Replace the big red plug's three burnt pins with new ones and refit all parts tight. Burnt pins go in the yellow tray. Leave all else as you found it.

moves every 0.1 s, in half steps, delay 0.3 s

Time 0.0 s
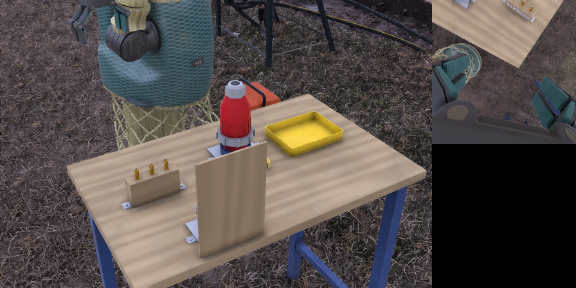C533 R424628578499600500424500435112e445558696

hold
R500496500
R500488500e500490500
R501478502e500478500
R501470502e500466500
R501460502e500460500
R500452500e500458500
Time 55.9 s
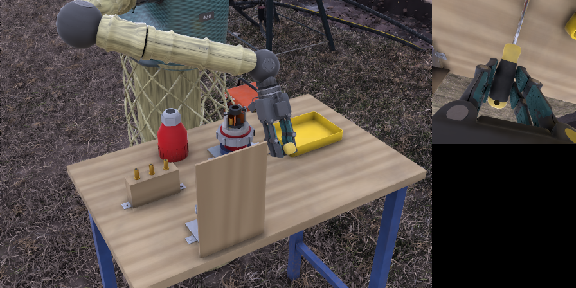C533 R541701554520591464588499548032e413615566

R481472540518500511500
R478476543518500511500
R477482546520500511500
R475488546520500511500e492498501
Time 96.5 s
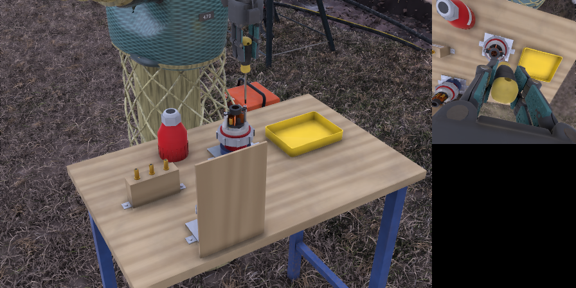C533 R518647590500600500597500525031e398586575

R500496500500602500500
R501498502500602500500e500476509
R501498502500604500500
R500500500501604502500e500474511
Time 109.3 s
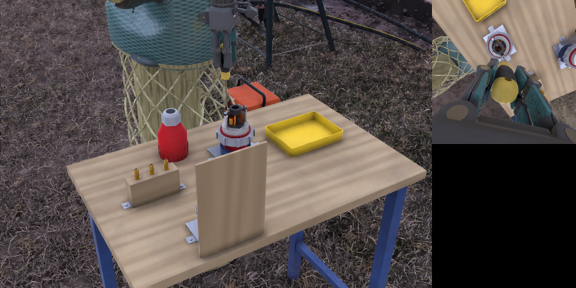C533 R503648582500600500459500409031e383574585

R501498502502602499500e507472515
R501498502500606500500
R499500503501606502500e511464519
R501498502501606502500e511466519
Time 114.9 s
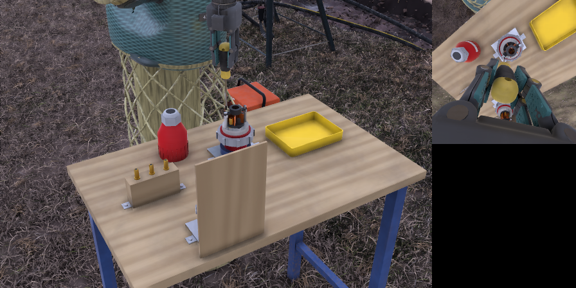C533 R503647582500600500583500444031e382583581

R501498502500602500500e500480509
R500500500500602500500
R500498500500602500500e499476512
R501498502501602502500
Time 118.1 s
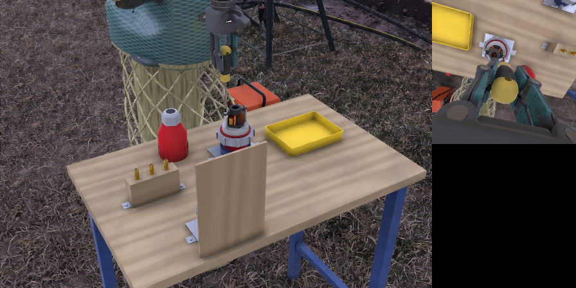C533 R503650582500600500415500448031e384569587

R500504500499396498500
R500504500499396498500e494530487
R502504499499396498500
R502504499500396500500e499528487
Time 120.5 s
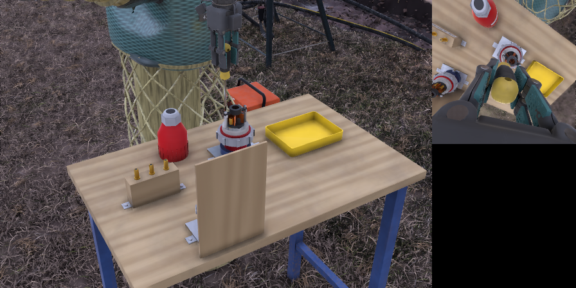C533 R503648582500600500580500560031e383589579

R503500501501602502500
R500498500500602500500e500480509
R501496502500602500500
R501498502500602500500e500480509
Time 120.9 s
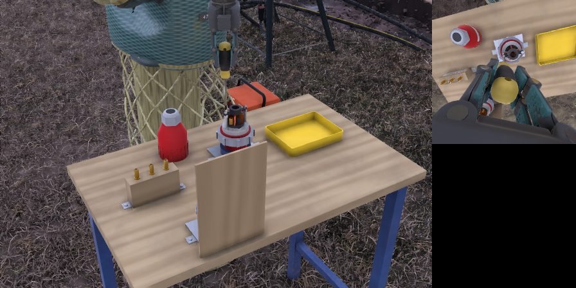C533 R503647582500600501599500488031e383585580

R500500500500602500500
R500500500500602500500e500478511
R500498500503602501500
R499498503503604501500e500476511
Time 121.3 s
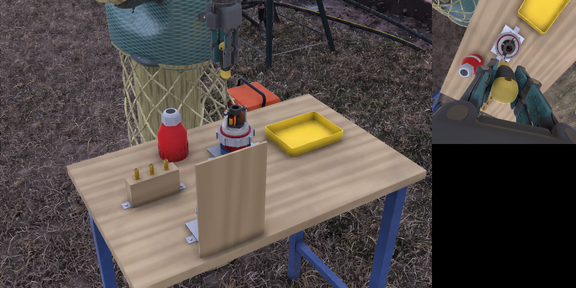C533 R503647582500600500555500417031e383579583

R501498502500604500500
R501498502500602500500e504472514
R501498502501602502500
R501500502501602502500e506472513
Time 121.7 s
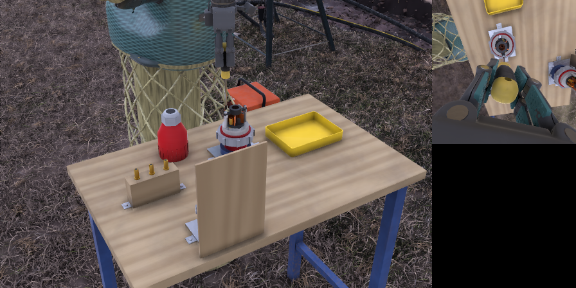C533 R503647582501600501490501401031e383575584

R501498502500602500500
R501500502500602500500e505470515
R498498501501604502500
R501498502501606502500e508466518
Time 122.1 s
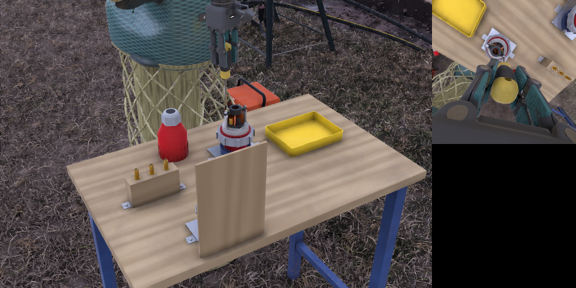C533 R503647582500600500417500444031e384567588

R501498502500606500500
R501498502500606500500e513460523
R501498502500600500500
R501498502500564500500e511476515
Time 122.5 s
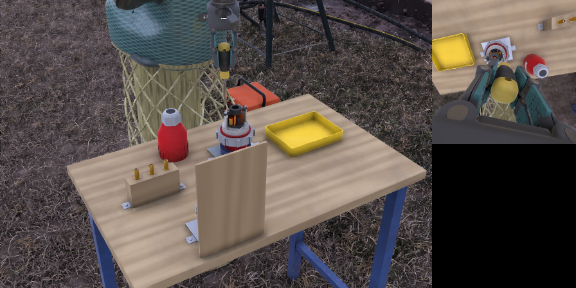C533 R503647582500600500400500510031e386561591

R501498502
hold
R500500500500500500500
hold
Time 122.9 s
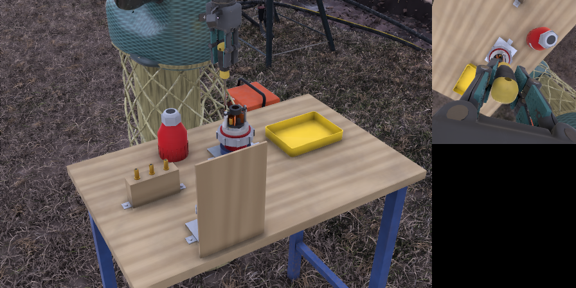C533 R503647583500600499428500570031e388554596

hold
R501504502
R500510500
R500514500
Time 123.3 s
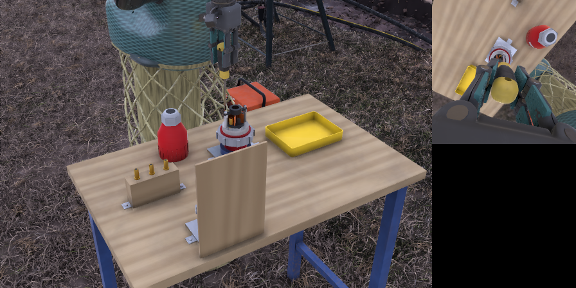C533 R503647582500600499429500571031e388554596

R501514502500492500500
R501510502500456500500e495522485
R501506502500416500500e487540475
R499506498502396499500
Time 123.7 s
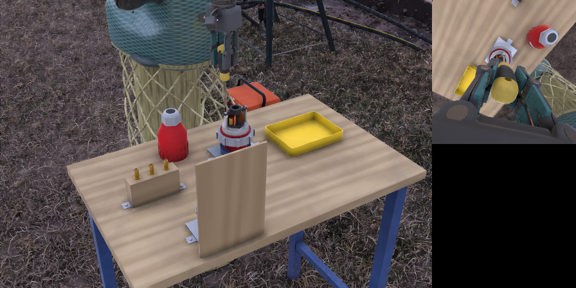C533 R503649582500600499429500570031e389554595

R499506498502392499500e482546475
R500506500500390500500
R500506500500390500500e488542479
R500506500500392500500
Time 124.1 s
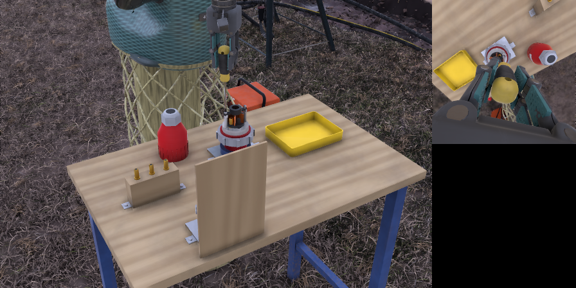C533 R503649582500600499403500525031e387560592

R500506500502396499500e492538482
R500506500500396500500
R500506500500396500500e494536483
R502504499500396500500
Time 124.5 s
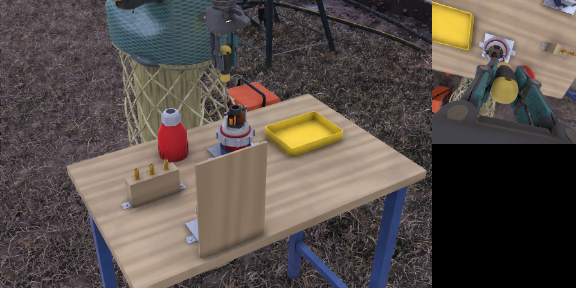C533 R503649582500600499415500447031e385568588

R502504499500396500500e498530486
R500504500499396498500
R500504500499396498500e497530488
R503504501499396498500
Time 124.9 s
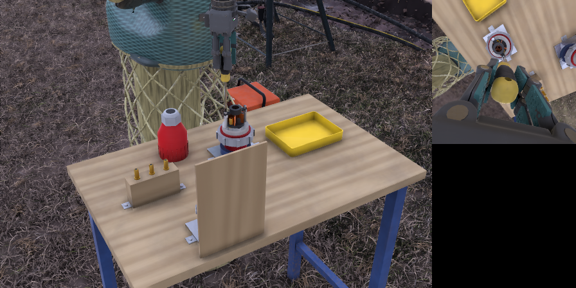C533 R503649582500600500477500403031e383574585

R502504499500396500500e501526488
R502504499500396500500
R500504500499398498500e496528491
R501504502499398498500
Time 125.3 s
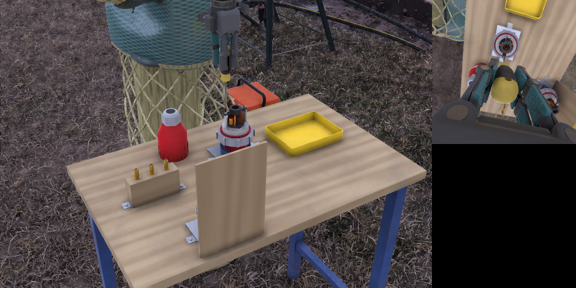C533 R503649582500600500552500414031e383580582

R500504500499396498500e498526490
R500504500499396498500
R500504500499396498500e499524492
R501504502499396498500
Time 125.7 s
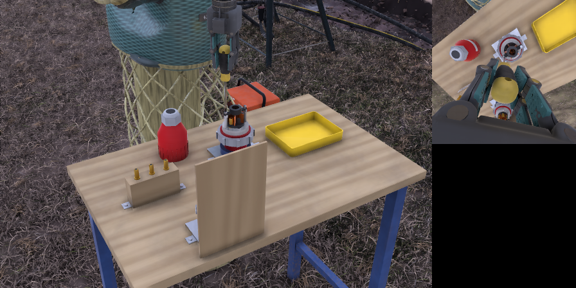C533 R503649582500600500597501475031e383585580

R502504499500406500500
R502504499500444500500e500516496
R500504500499480498500
hold
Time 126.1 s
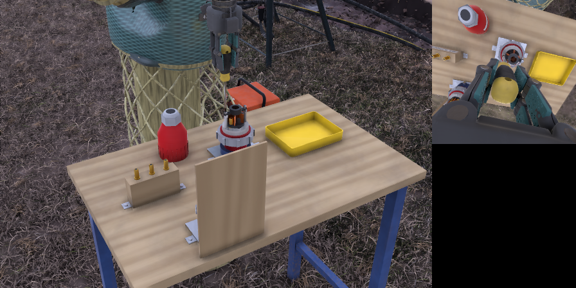C533 R503649582499600500587500550031e383589579

hold
R502494499500500500500
R503486501500508500500
R501484502500544500500
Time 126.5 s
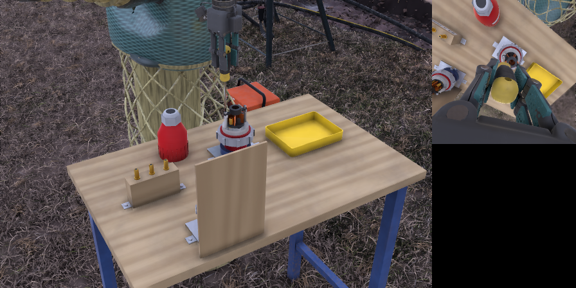C533 R503649582499600500571500570031e383591578

R499490503500582500500e499480507
R500494500500598500500e501482506
R502498499501602502500
R502500499503602501500e499482507
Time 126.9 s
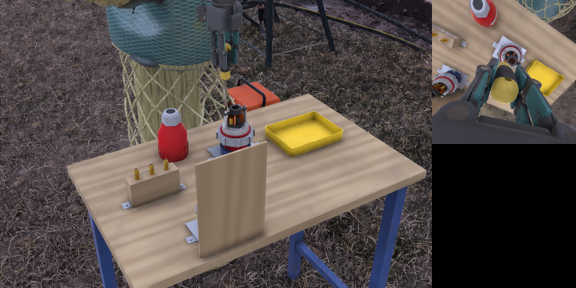C533 R503648582500600500581500559031e383589579

R501498502500602500500
R501498502500602500500e500480509
R501498502500602500500
R500500500501602502500e501478508
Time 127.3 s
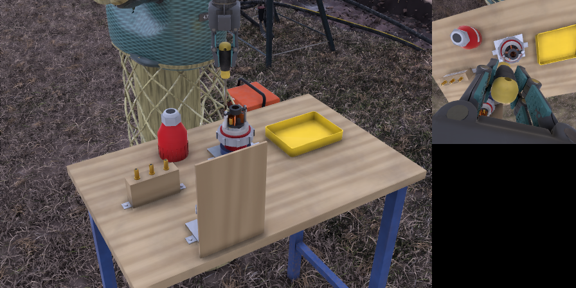C533 R503647582500600501599500487031e383584580

R500498500501602502500
R501500502500604500500e500478511
R501498502500604500500
R501498502500602500500e503476512
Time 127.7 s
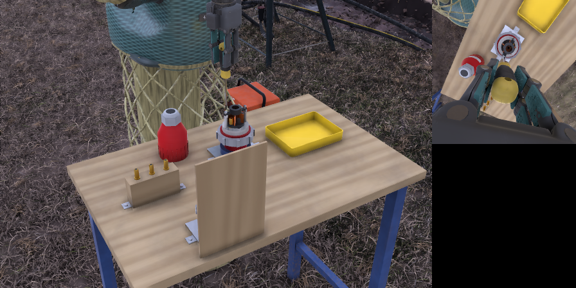C533 R503647582500600500562500422031e383579582

R500498500500602500500
R500500500501602502500e503474512
R501498502501602502500
R501498502500602500500e505470515
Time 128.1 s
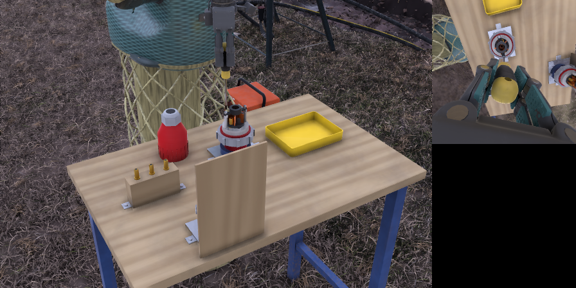C533 R503647582501600500489500401031e383574585

R501498502500604500500
R499498503502606499500e508466518
R501498502502608499500e508466518
R501498502501608502500e511464519
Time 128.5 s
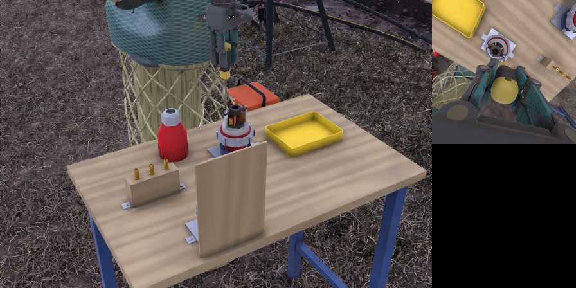C533 R503647582500600499422500437031e384568588

R500498500501606502500
R501500502500606500500e515458524
R501498502500598500500
R501498502500558500500e508476514
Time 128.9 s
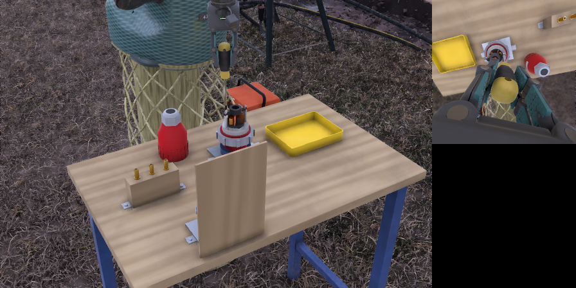C533 R503647582500600500401500513031e386560592

R500498500500520500500
R500500500
hold
R501500502
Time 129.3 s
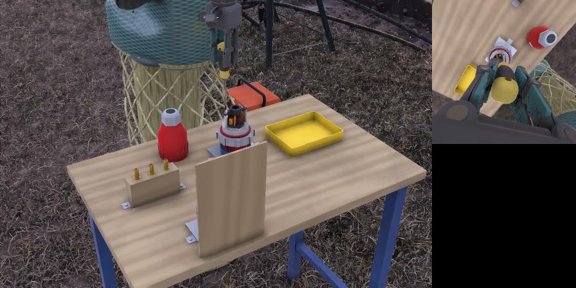C533 R503647583500600499430500571031e389552597

R501504502
R501508502
R500514500
R500514500500490500500
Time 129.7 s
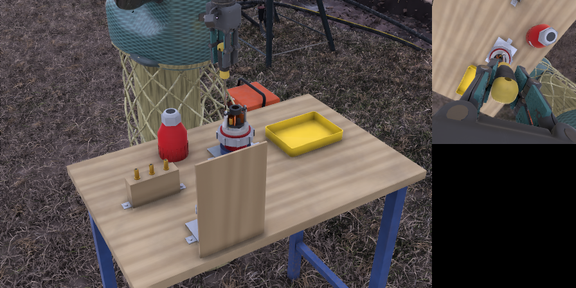C533 R503647582500600500430500572031e389552597

R501508502500450500500e493526484
R501506502498412501500e487542475
R500506500500394500500
R499506498502392499500e484548474
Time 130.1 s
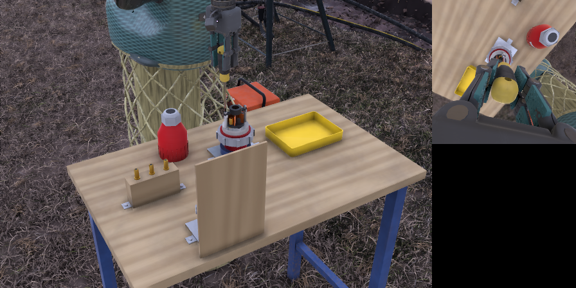C533 R503649582500600500428500570031e389553596

R500506500499392498500
R500506500499390498500e487544477
R502506499500392500500
R502506499500396500500e491538480
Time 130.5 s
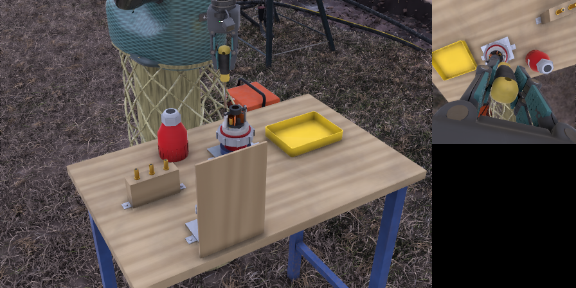C533 R503649582500600499400500504031e387561591

R500506500499396498500
R500506500499396498500e491536484
R500504500500396500500
R502504499500396500500e495534485
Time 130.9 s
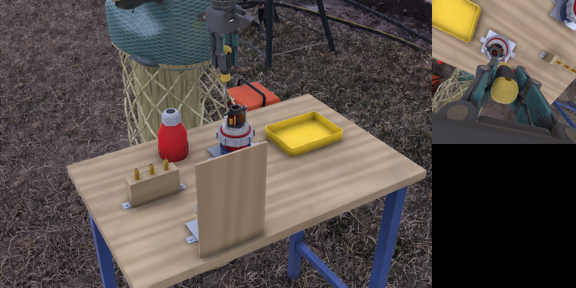C533 R503649582500600500427500431031e385569587

R502504499500396500500
R500504500499396498500e497530488
R500504500499396498500
R500504500499396498500e497528488
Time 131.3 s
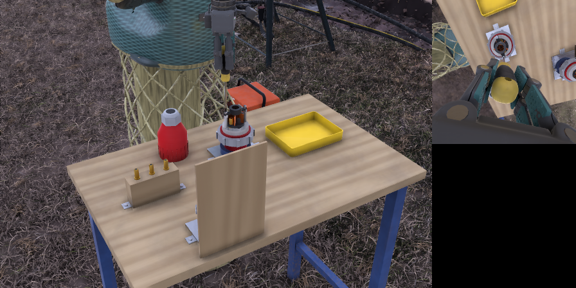C533 R503649582500600500506500400031e383577584

R502504499500396500500
R503504501499396498500e500526489
R501504502499396498500
R501504502499396498500e498528490
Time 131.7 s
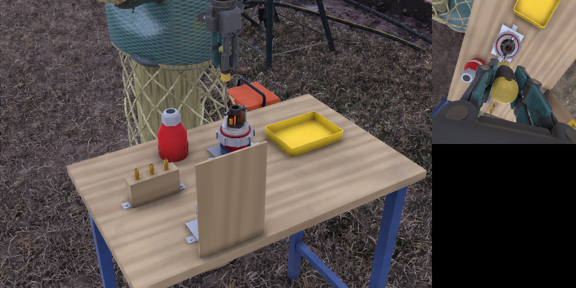C533 R503649582500600501575500433031e383582581

R500504500499396498500
R500504500499396498500
R500504500499396498500e499520494
R503504501499408498500
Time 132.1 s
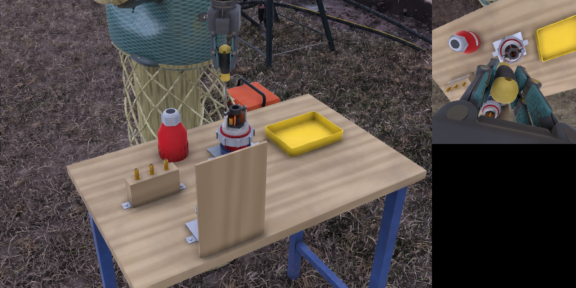C533 R503649582500600501600500495031e383585580

R502504499500448500500
hold
hold
R501494502
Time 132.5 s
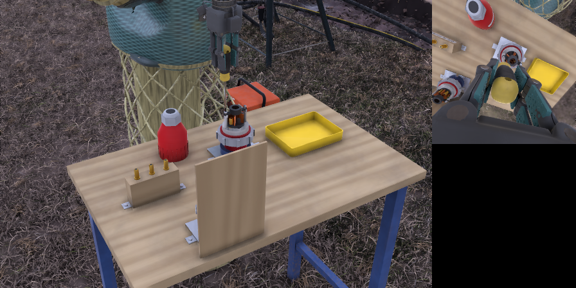C533 R503649582499600500577500564031e383589579

R501486502500506500500e496502500
R501486502500542500500e499494503
R501492502500582500500e501484506
R501494502500598500500e497480508
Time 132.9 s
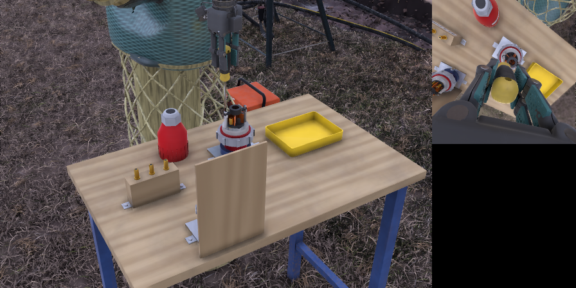C533 R503649582499600501572500569031e383589579

R500496500500602500500
R500498500500602500500e500480509
R501500502501602502500
R501500502503602501500e501480508
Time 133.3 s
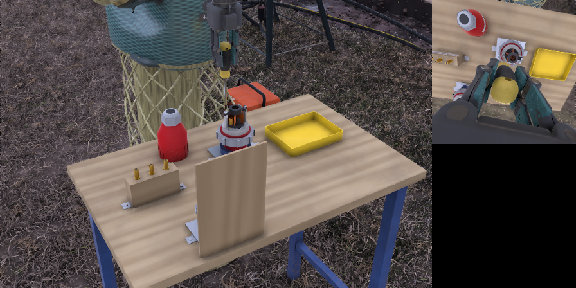C533 R503647582500600501597500525031e383586580

R502498499500602500500
R500498500500602500500e500478511
R501498502500604500500
R501500502501604502500e502476510
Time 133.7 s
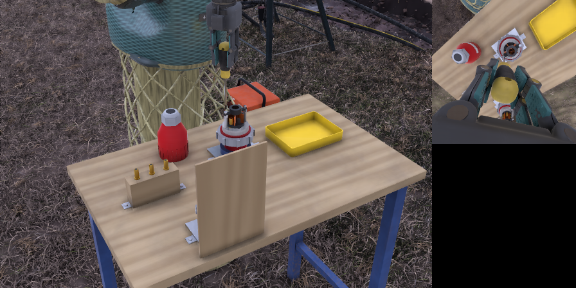C533 R503647582500600501582500442031e383580582

R500498500501602502500
R500498500500602500500e501476513
R501498502500602500500
R501498502500602500500e504472514
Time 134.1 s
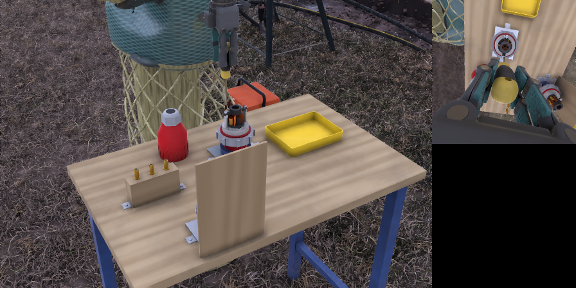C533 R503647582501600500527500404031e383576584

R501498502501604502500
R501498502501604502500e504470514
R500498500500602500500
R498500501500604500500e506466519
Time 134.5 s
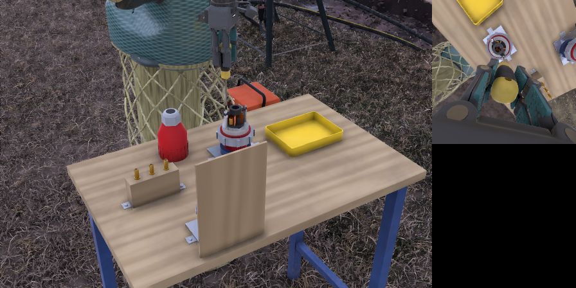C533 R503647582501600499452500412031e384570587

R499498503500608500500
R501498502500608500500e513460523
R503498501500608500500
R501500502502608499500e518458525
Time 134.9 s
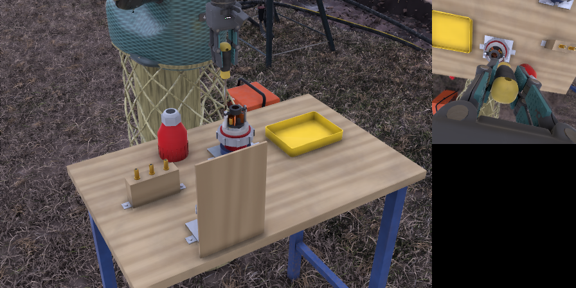C533 R503647582500600499404500473031e385563591

R501498502501596502500e514464522
R501498502501558502500
hold
hold
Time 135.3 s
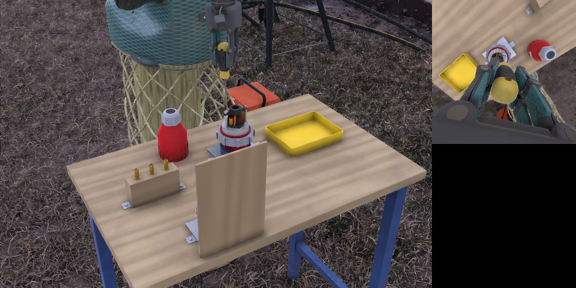C533 R503647582500600499420500559031e389552597

hold
hold
R501506502
R503510501
